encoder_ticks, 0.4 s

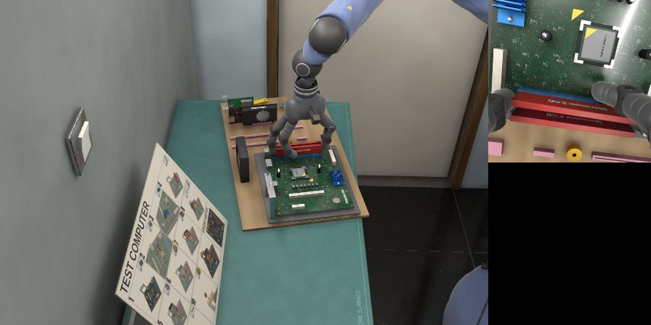R joints 122 21 -116 94 -71 29 143, 808 -45 867, 1 6 -100, 95 32 2, 100, tips 0 -66 176, 15 31 177, -15 82 175. Torso joints 425. Base. Camera 830 1218 1939, 8 -74 -67, -100 -9 -3
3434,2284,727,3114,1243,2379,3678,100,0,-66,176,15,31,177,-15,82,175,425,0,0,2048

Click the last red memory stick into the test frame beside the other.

3425,2285,725,3112,1245,2379,3676,85,0,-24,171,15,31,176,-15,22,173,424,0,0,2048
